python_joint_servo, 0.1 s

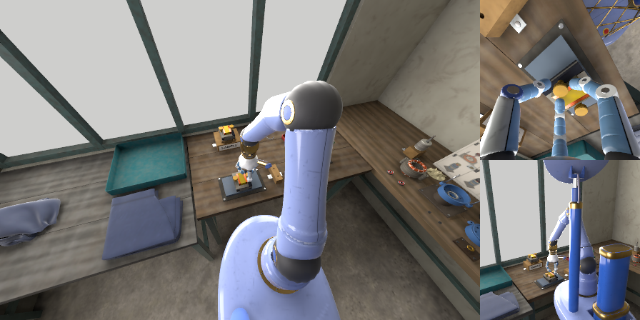R joints 5 26 16 121 -13 34 -101, 442 58 85, 0 -1 -100, -51 86 0, 35, tips 0 -25 146, 23 13 146, -22 12 147. Torso joints 538. Base. Camera 15 143 755, 61 -7 -79, -11 -99 0
arm.servo_j([0.080, 0.459, 0.272, 2.112, -0.222, 0.598, -1.760])
arm.gripper.move(0.035)
arm.move_thumb(0.000, -0.025, 0.146)
arm.move_index(0.023, 0.013, 0.146)
arm.move_middle(-0.022, 0.012, 0.147)
torso.move(0.538)
base.move(0.000, 0.000, 0.000)

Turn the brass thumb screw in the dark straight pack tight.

arm.servo_j([0.183, 0.473, 0.391, 2.117, -0.319, 0.605, -2.178])
arm.gripper.move(0.027)
arm.move_thumb(0.000, -0.020, 0.146)
arm.move_index(0.019, 0.011, 0.146)
arm.move_middle(-0.019, 0.011, 0.147)
